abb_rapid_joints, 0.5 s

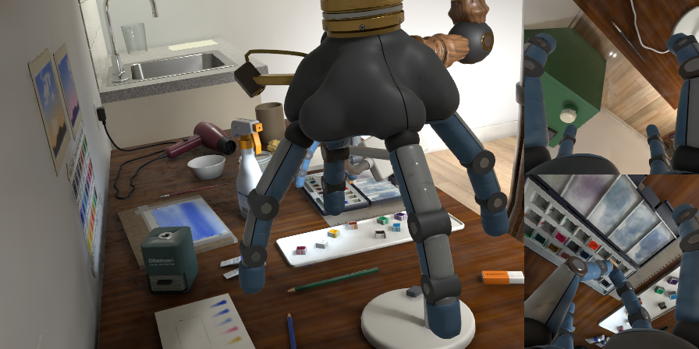R joints -1 -9 -21 113 -3 -105 -65, 437 -76 67, 0 0 -100, 6 100 0, 0, tips 0 -11 178, 116 0 177, 0 9 177, -116 0 177. L joints 2 62 69 72 -56 -99 24, 680 661 289, 0 0 -100, 0 -100 0, 195, tips 0 110 179, 110 0 179, 0 -110 179, -110 0 179. Torso joints 502. Base. Camera 849 1082 526, -17 -93 -34, -97 22 -12
T_ROB_R: MoveAbsJ [-1.0,-8.5,-20.9,113.2,-2.9,-105.0,-65.4], vmax, fine, tool0;
T_ROB_R: g_MoveTo 0.0;
T_ROB_R: Set_thumb [0.0,-11.0,177.6];
T_ROB_R: Set_index [115.7,0.0,177.1];
T_ROB_R: Set_middle [-0.1,8.6,176.8];
T_ROB_R: Set_ring [-116.3,-0.1,177.0];
T_ROB_L: MoveAbsJ [2.4,61.9,69.0,71.9,-56.5,-98.9,23.7], vmax, fine, tool0;
T_ROB_L: g_MoveTo 195.4;
T_ROB_L: Set_thumb [0.0,109.7,178.8];
T_ROB_L: Set_index [109.8,0.0,178.8];
T_ROB_L: Set_middle [0.0,-109.8,178.8];
T_ROB_L: Set_ring [-109.8,0.0,178.8];
Set_torso [502.2];
Set_base [0.0,0.0,0.0];

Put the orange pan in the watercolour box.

T_ROB_R: MoveAbsJ [-0.6,-9.3,-19.2,110.6,-3.3,-101.3,-69.4], vmax, fine, tool0;
T_ROB_R: Set_thumb [0.0,-1.3,171.8];
T_ROB_R: Set_index [115.6,0.0,177.2];
T_ROB_R: Set_middle [-0.1,-5.7,167.5];
T_ROB_R: Set_ring [-116.8,-0.1,176.8];
T_ROB_L: MoveAbsJ [2.4,61.9,69.0,72.1,-56.4,-98.9,23.6], vmax, fine, tool0;
Set_base [0.0,-0.2,0.0];
